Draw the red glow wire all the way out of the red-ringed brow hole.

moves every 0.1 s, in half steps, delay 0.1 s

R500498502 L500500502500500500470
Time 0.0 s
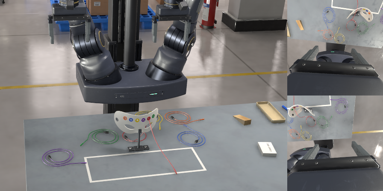C526 R439644638500600500404500474110e418594713 L527647662500600500404500474110e560592733

L494510496498500500500
L485526487494500498460
L474548474488502497460
L464564464484502497460
L459576457482504495460
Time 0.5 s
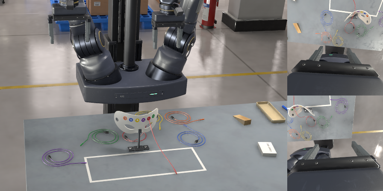C526 R439644638500600500404500474110e418594713 L522656657502600493403500474064e558592730

L457582453478504495460
L459588449476504496470
L463586448474504496500
L464588446472504496500
L468590444470504494500
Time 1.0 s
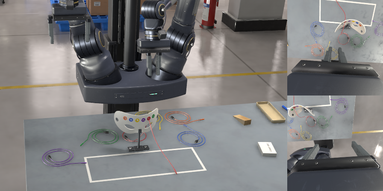C526 R439644638500600500404500474110e418594713 L511679643506596472402500478020e549594719

L478582445470504494500
L487574449470504494500
L493558460474504496500
L498538472480504497500
R502498504 L501520484486504497500
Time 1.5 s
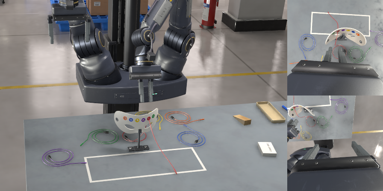C526 R439644638500600500404500474110e418594713 L508697630509586451402500481020e535597711

hold
L502500502498500500500
L502498502
hold
hold
hold
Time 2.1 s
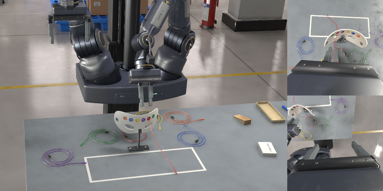C526 R439644638500600500404500474110e418594713 L508698630510585448402500482020e534598711

L502498504
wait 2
L502500500
L503516492498498500500
L503532482
L503536478500498500500
L505530482
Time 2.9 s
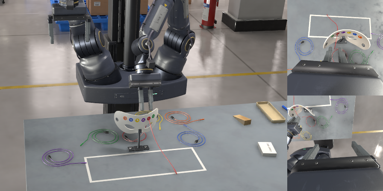C526 R439644638500600500404500474110e418594713 L508703626510585448402500481020e530600707

L505526486
L503522488
L502514494
hold
L502498502
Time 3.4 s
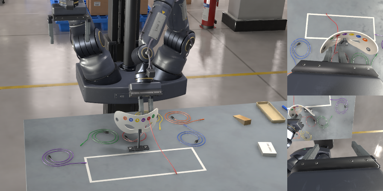C526 R439644638500600500404500474110e418594713 L509708623510585448402500481020e528603703

L502498502498500500480
hold
L500498504500500500500
hold
hold
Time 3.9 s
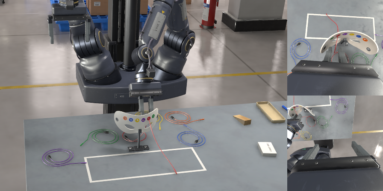C526 R439644638500600500404500474110e418594713 L509708623511585448402500481010e528603704

hold
hold
hold
hold
hold
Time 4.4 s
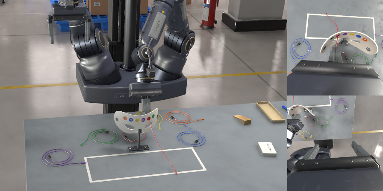C526 R439644638500600500404500474110e418594713 L509708623510585448402500481000e528603704

L497492508504498502500
L489484517510494503500
L484474525514492503500
L480466531516492505500
L476458538522490507500
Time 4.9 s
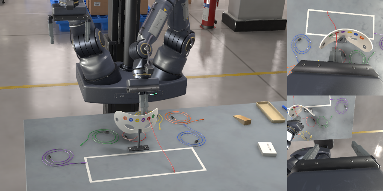C526 R439644638500600500404500474110e418594713 L505703628511589456403500476000e532602705

L475452544526488506500
L469448550531488508500
L467446554531488510500
L469444554531488512500
L470444556531488512500
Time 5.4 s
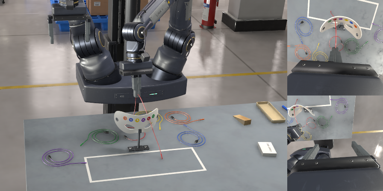C526 R439644638500600500404500474110e418594713 L497690640506598482406500465000e538600707

L468442558531488512500
L466440558531488514500
L468442556531490514500
L469444554527492512500
L471446552523494511500
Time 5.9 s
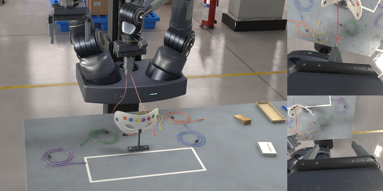C526 R439644638500600500404500474110e418594713 L488675655495599509410499457000e540599708

L471448552521494511500
L475452548519494509500
L477456542516496507500
L480464533512498505500
L484472527508498505500
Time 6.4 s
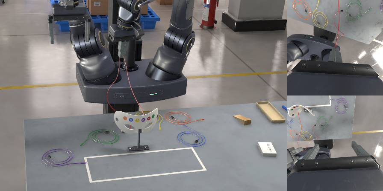C526 R439644638500600500404500474110e418594713 L481663666487596524412500453000e541598710

L493484516
hold
hold
hold
hold
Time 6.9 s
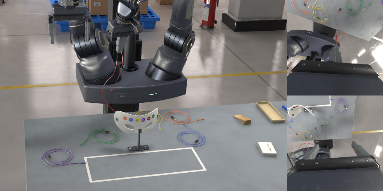C526 R439644638500600500404500474110e418594713 L480661667486596525412500452000e541598710

hold
hold
hold
hold
hold
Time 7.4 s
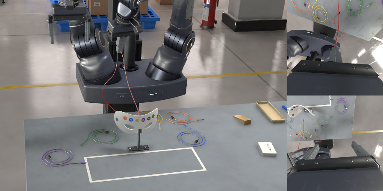C526 R439644638500600500404500474110e418594713 L480661667486596525412500452000e541598710

hold
hold
L522506503
L544516503
L570528499500498500500
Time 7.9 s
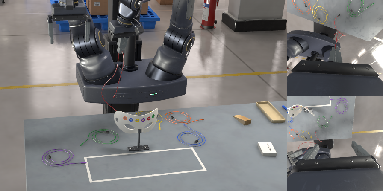C526 R439644638500600500404500474110e418594713 L485663667486596525412500452000e544597712

L582536495
L591548488502498500500
L591556484502496500500
L587562480
L585566479
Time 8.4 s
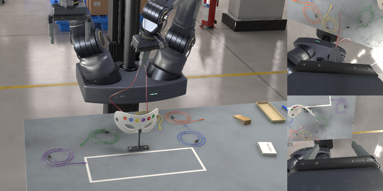C526 R439644638500600500404500474110e418594713 L507676664485595526413500450000e554597713

L577572477500498500500
L571578475
L562584474
L556590474498498498500
L548592475
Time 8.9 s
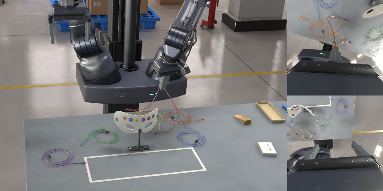C526 R439644638500600500404500474110e418594713 L526700656485595526414500449000e559603704

L541594477500498500500
L533592482
L525586486
L515570491
L510554493
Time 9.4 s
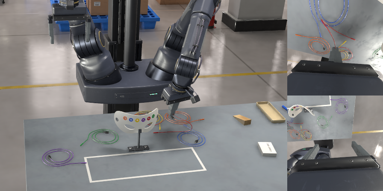C526 R439644638500600500404500474110e418594714 L533722652485595526414500448000e561613692

L508544495
L506538496
L502522498
L500506502
hold
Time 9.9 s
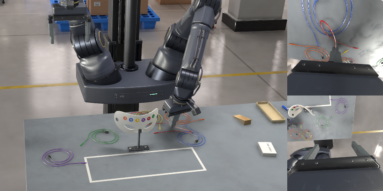C526 R439644638500600500404500474110e418594714 L534729651485595526415500448000e561617688

hold
hold
L500498502500500500530
hold
hold
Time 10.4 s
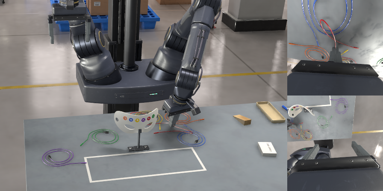C526 R439644638500600500404500474110e418594714 L534729651485595526415500448000e561617688

hold
hold
L502500502
hold
hold
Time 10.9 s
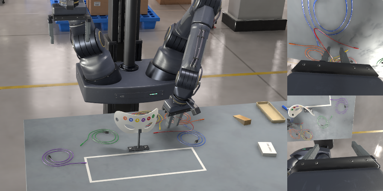C526 R439644638500600500404500474110e418594714 L534729651485595526415500448030e561617688

L500490502
L500470502498500500500e509488515
L500446502
L504422502498498498500
L504404504496500498500
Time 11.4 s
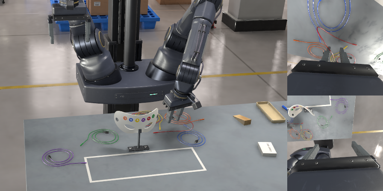C526 R439644638500600500404500474110e418594714 L534718651485596525415500448030e562612693

L507398508494500496500
L509398511494500496500
L513408511494500496500
L513422511494500496500
L511440509494500496500
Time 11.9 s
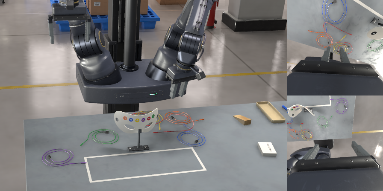C526 R439644638500600500404500474110e418594713 L537694653488598519415500448030e563601709

L507462510496500496500
L504482506
hold
hold
hold
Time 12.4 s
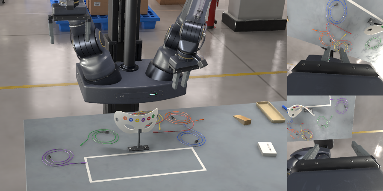C526 R439644638500600500404500474110e418594713 L538689654490598517415500448030e563599713

hold
hold
hold
hold
hold
